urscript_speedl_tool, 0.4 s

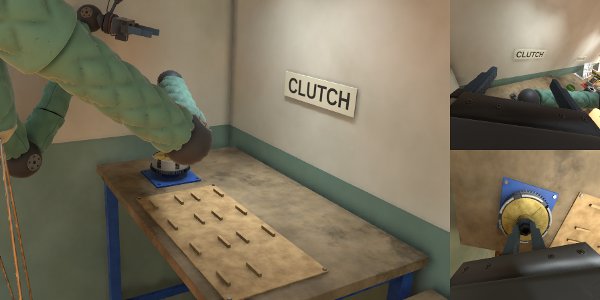R -167 481 1505, 0 100 -1, 84 -1 -54, 21. L -234 118 1560, 98 18 -6, -6 -2 -100, 110. Camera 1416, 1 31 95, 100 -4 0

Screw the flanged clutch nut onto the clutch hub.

speedl(in_tool([0.000, 0.000, 0.004, -0.01, 0.01, 1.49]), a=5) # right
rq_move(255) # right
speedl(in_tool([0.000, 0.000, 0.001, 0.00, 0.00, 0.00]), a=5) # left
rq_move(0) # left
